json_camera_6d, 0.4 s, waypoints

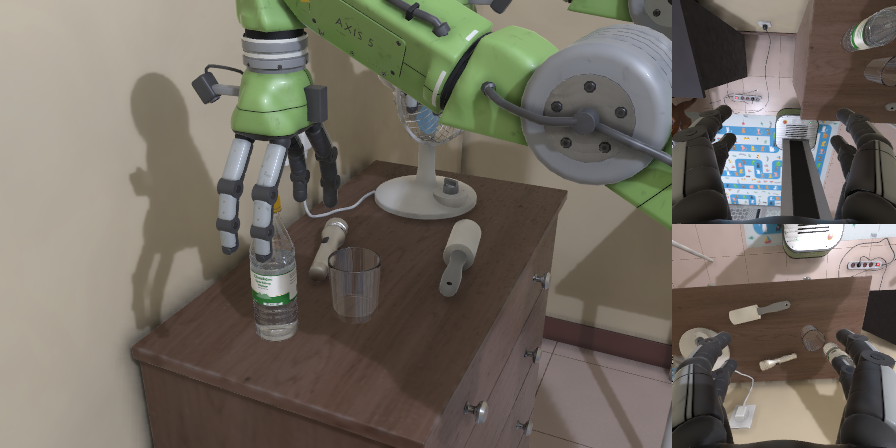R 150 -185 991, 5 91 41, -49 38 -78, 118, tips 18 -67 147, 18 67 147, -18 67 147, -18 -67 147. L -52 -8 710, 1 91 42, 44 -38 81, 118, tips 18 67 147, 18 -67 147, -18 -67 147, -18 67 147. Camera 593, -2 -90 -43
{"right": {"position": [0.150, -0.185, 0.991], "rotation": [0.871, 0.165, -0.463, -0.489, 0.384, -0.783], "gripper": 0.118, "thumb": [0.018, -0.067, 0.147], "index": [0.018, 0.067, 0.147], "middle": [-0.018, 0.067, 0.147], "ring": [-0.018, -0.067, 0.147]}, "left": {"position": [-0.052, -0.008, 0.710], "rotation": [-0.896, -0.175, 0.409, 0.445, -0.379, 0.812], "gripper": 0.118, "thumb": [0.018, 0.067, 0.147], "index": [0.018, -0.067, 0.147], "middle": [-0.018, -0.067, 0.147], "ring": [-0.018, 0.067, 0.147]}}

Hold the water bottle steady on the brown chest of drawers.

{"right": {"position": [0.142, -0.187, 0.994], "rotation": [0.676, 0.277, -0.683, -0.736, 0.308, -0.603], "gripper": 0.090, "thumb": [0.018, -0.055, 0.147], "index": [0.018, 0.049, 0.147], "middle": [-0.018, 0.049, 0.147], "ring": [-0.018, -0.049, 0.147]}, "left": {"position": [-0.047, -0.010, 0.726], "rotation": [-0.883, -0.435, 0.177, 0.334, -0.319, 0.887], "gripper": 0.095, "thumb": [0.018, 0.055, 0.147], "index": [0.018, -0.056, 0.147], "middle": [-0.018, -0.056, 0.147], "ring": [-0.018, 0.056, 0.147]}}
